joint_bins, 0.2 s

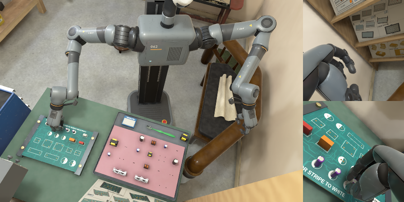R joints -42 63 19 112 43 -43 32, 380 -600 46, 0 -5 -100, 92 -38 1, 2, tips 17 36 123, 24 55 124, 6 55 124, -13 42 57. L joints -9 111 -10 130 53 -45 77, 511 379 183, 1 0 -100, -97 -26 -1, 11, tips 17 -28 107, 26 -65 109, 6 -44 75, -13 -40 66. Torso joints 656. Base. Camera 863 -225 1164, -48 13 -87, 11 99 8

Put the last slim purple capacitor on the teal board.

128 127 127 128 127 128 128 0 128 128 128 128 128 128 128 128 128 128 128 128 128 130 128 128 128 130 129 29 128 128 128 128 128 128 128 128 128 128 128 128 128 128 128 128
